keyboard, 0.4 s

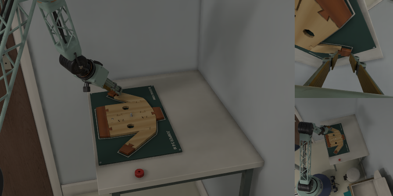R -194 854 1460, 37 73 58, -84 0 54, 51. Base. Camera 903, -2 53 85, 100 3 0

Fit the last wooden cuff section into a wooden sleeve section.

> z15
